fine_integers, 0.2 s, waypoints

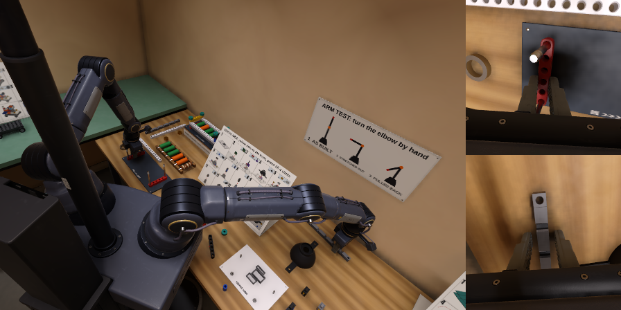R 374 -726 15, 0 0 -100, -81 59 0, 30. L 509 315 36, 10 18 -98, -49 -85 -21, 14. Base. Camera -290 -400 930, 74 18 -65, 31 -94 10
37363,-72580,1506,14211,-27989,-22,2974,50893,31525,3557,-28385,7625,-782,1415,0,0,0

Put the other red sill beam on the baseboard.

37315,-72584,1574,14215,-27995,-23,2974,50932,31535,3053,-28385,7619,-822,0,6,-5,1
